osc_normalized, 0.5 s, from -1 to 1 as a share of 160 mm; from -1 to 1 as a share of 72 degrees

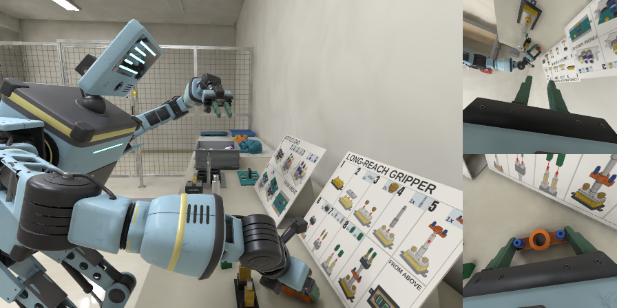R 728 -274 20, 39 52 -76, 80 -59 0, 95. L 532 165 367, 36 -73 -58, 90 44 0, 31. Base. Camera 632 -780 407, -8 98 -20, 100 8 1

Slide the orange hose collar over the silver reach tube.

[-0.151, 0.157, 0.407, 0.003, 0.000, -0.080, -0.55, 0.000, 0.000, 0.000, 0.000, 0.000, 0.000, 0.43, 0.000, 0.000, 0.000]
